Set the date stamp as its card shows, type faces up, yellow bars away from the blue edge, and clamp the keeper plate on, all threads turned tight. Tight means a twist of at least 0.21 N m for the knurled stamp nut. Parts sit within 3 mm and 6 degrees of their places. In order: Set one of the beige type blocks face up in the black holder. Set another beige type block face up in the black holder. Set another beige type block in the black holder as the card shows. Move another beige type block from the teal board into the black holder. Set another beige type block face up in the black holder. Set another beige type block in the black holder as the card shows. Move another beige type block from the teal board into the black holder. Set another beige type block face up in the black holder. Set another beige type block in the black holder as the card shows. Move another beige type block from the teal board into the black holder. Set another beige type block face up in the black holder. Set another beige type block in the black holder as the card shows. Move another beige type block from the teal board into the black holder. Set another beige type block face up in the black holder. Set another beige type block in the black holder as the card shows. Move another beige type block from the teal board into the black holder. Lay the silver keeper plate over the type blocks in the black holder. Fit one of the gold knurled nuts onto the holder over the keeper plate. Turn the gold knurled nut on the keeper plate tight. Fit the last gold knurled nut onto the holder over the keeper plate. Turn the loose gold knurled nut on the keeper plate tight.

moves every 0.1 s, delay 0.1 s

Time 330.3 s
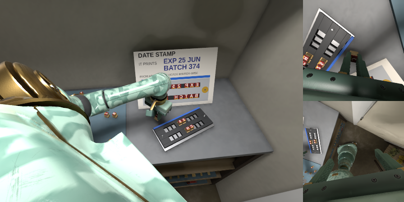C551 R613536256501600502570500428110e605490184 L510650346500600500425499567015e442599321 E546551

L536503489500522500500
L525504492500515499500
L512503496500507499500
hold
hold
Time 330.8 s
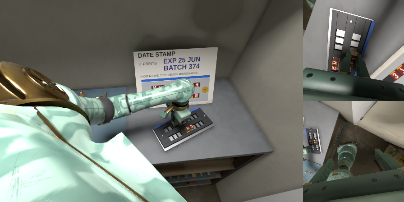C551 R613536256501600502570500428110e605490184 L527652341500600500454499589015e458601321 E546551

L499499500500500500500
L500501500
L500506500
L500512500
L500513500
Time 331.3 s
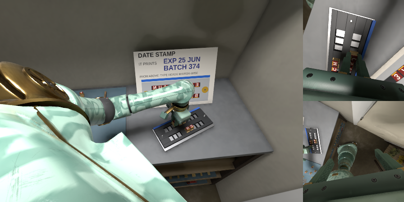C551 R613536256501600502570500428110e605490184 L527653341500600500454500589015e458601321 E546551

L500511500
L500510500
L500509500
L500506500
hold
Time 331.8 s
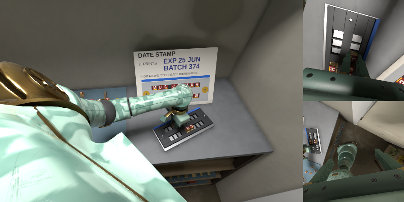C551 R613536256501600502570500428110e605490184 L528659342500600500454500589015e459602319 E546551

hold
hold
L500500499500500500512
hold
hold
hold
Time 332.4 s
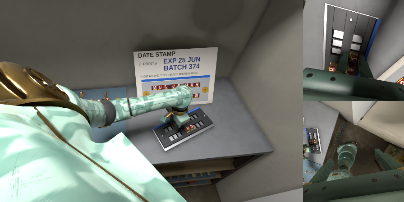C551 R613536256501600502570500428110e605490184 L528659341500600500454500589027e459602319 E546551

L499492500
L497480501500499500500
L484476504500494500500e484496504
L462483508500485500500
L445492511500479500500
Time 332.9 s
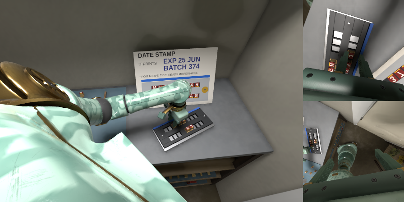C551 R613536256501600502570500428110e605490184 L525653342500600501451499587027e455601320 E546551

L437496513500476500500
L436498514500475500500e444484496
L436499513500475500500e446482492
L437500513500475501500e449478491
L437500513500476501500e453474490
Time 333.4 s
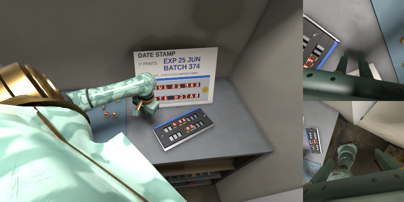C551 R613536256501600502570501428110e605490184 L490651349500600501417500555027e427594319 E546551

L436500514499476500500e456474487
L436500513500476500500e461475484
L437500513500475501500e466479481
L437500513500475501500e472484478
L436501513500476501500e478489476
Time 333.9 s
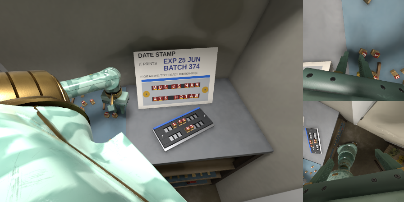C551 R613536256501600502570501428110e605490184 L457651356501600500401501513027e405581311 E546551

L436500513500476501500e482492476
L436500513500476501500e487495479
L436501512500475501500e490497483
L440502511500477501500e494498488
L446503510500479501500e497500493
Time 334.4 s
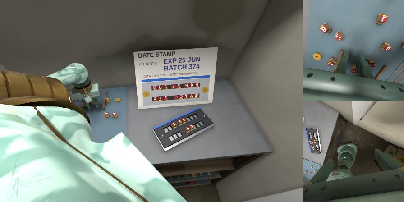C551 R613536256501600502570500428110e605490184 L424650364501600500405501469027e396577300 E546551

L456504508500483501500
L469506505500488501500
L482506502500493500500
L492503501
hold
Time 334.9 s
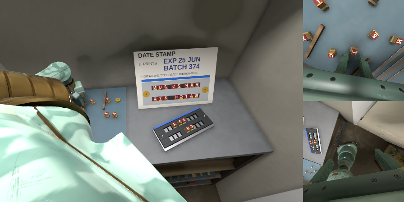C551 R613536256501600502570500428110e605490184 L407653367501600500415501448027e395577298 E546551

L500500499500500501500
hold
hold
L502510499
L503519499
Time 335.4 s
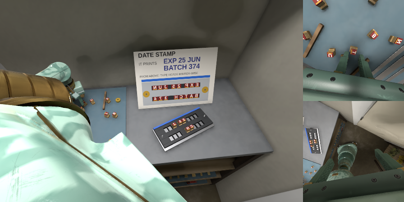C551 R613536256501600502570500428110e605490184 L406653367500600500415500448027e395577298 E546551

L502521500
L500517500
L500510499
L500505499500500500473
hold
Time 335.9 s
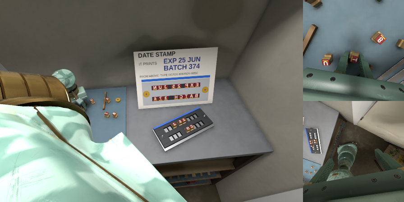C551 R613536256501600502570500428110e605490184 L407662367500600500415500448027e398581299 E546551

hold
hold
L500498500
L500487500
L503475500500501500500
L520471496500507500500
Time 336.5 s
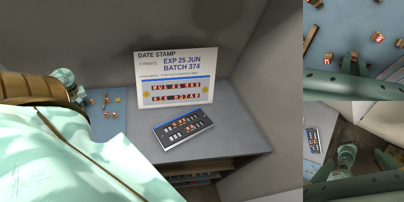C551 R613536256501600502570500428110e605490183 L407658367500600500415500448015e398580298 E546551

L540475493500513500500
L554484491499517500500e500496506
L561493489499519499500e506501512
L564498489499521499500e509503517
L565499489500521499500e512503522
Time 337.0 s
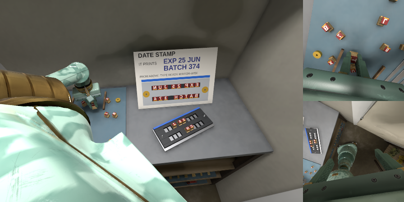C551 R613536256501600502570500428110e605490184 L431650362499600500404499472015e396577300 E546551

L565500489500521499500e517505526
L564500489500521499500e521507527
L565500488499521499500e527513526
L565499488499521499500e533518524
L565499489500521499500e539523520
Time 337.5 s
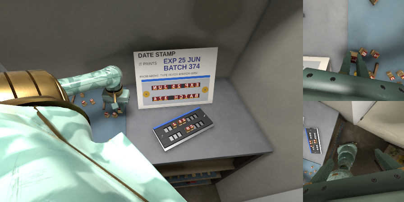C551 R613536256502600502570500428110e605490184 L465650356499600500401499510015e405580313 E546551

L565499489500520499500e543526516
L565499489500520499500e548527513
L565499489500521499500e552525510
L565500489500521499500e555522507
L564499488500520499500e556518505
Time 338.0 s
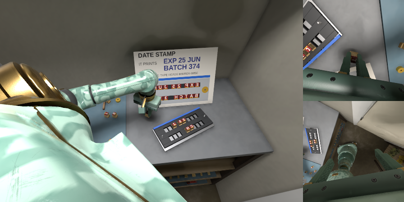C551 R613536256502600502570500428110e605490184 L495649351500600500410500543015e429593322 E546551

L563499488500520500500e557514503
L563499489501520500500e558509501
L563500489500521499500e559505498
L562500488500520499500
L557501489500518499500
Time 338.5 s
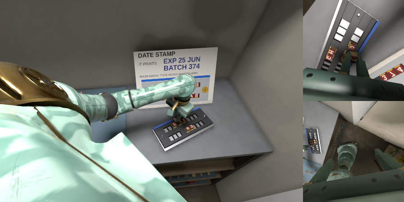C551 R613536256501600502570500428110e605490184 L532650345499600499435500576015e460599323 E546551

L549502491501516499500
L536504493500512499500
L524505495500507499500
L511504498500503499500
L503501499
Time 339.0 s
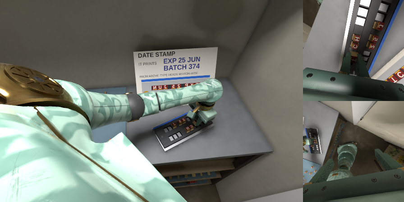C551 R613536256501600502570500428110e605490184 L553651341499600500453500588015e482596321 E546551

hold
L499500500500500500500
hold
L499501500
L499507500
L498513500
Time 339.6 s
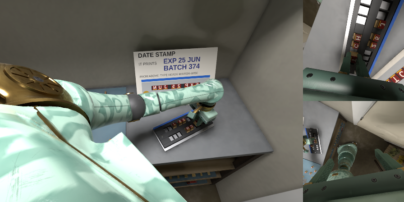C551 R613536256501600502570500428110e605490184 L553651341500600500454500589015e483596321 E546551

L498514500
L499512499
L500510499
L500509499
L500507500
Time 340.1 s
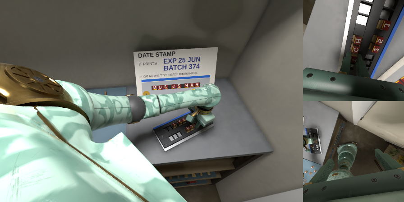C551 R613536256501600502570500428110e605490184 L552657341500600500454500589015e483597320 E546551

hold
hold
hold
hold
L500500500500500500512
hold
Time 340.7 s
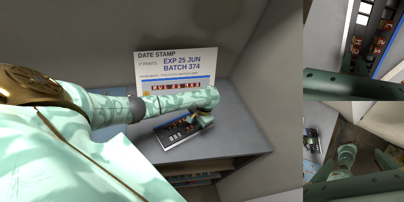C551 R613536256501600502570500428110e605490184 L552659341500600500454500589015e484597319 E546551

hold
hold
L500497500
L498487500500498500500
L493477502500493500500
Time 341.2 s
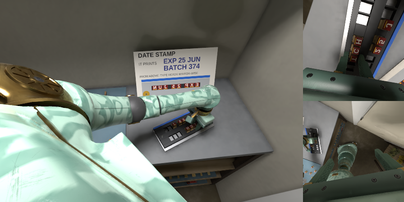C551 R613536256501600502570500428110e605490184 L552659341500600500454500589027e484597319 E546551

L478479505500478500500
L463488509500464500500e467510501
L455495511500456500500
L454498512500454500500
L454499512500454501500
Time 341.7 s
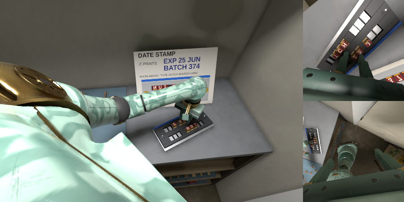C551 R613536256501600502570500428110e605490184 L539651344501600500419500559027e470600320 E546551

L454500511500454501500
L455500511500455501500e464504494
L455500511500455501500e465503492
L454500511500454500500e465500492
L454500511500454500500e465497493
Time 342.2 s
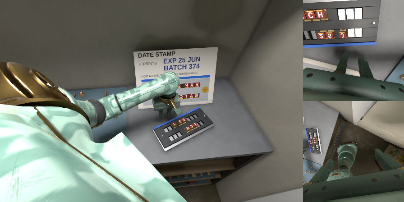C551 R613536256501600502570500428110e605490184 L516651350500600500402500480027e450602318 E546551

L455500511500455501500e467496493
L455500511500455501500e469496492
L455500512500454501500e470496490
L455500511500454500500e472495489
L455500511500455500500e474494489
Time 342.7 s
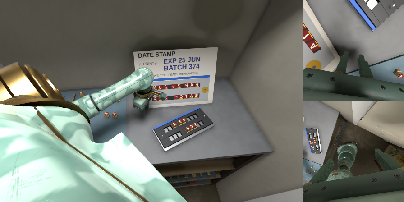C551 R613536256501600502570500428110e605490184 L489651357500600500458500409027e433600314 E546551

L455500511500455501500e476494488
L455500511500455501500e479495488
L455500511500455501500e481496488
L455500511500455501500e483496488
L455500511500455501500e486496489
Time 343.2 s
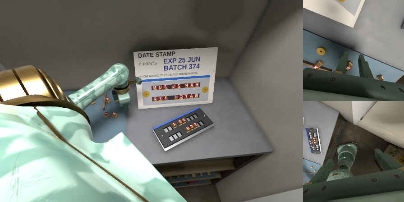C551 R613536256501600502570500428110e605490184 L465651363500600500538500408027e420598307 E546551

L455500511501454501500e488497489
L455500511501455501500e490498490
L455500511500455501500e492498493
L455500511500455501500e494498495
L455500511500455501500e495498496
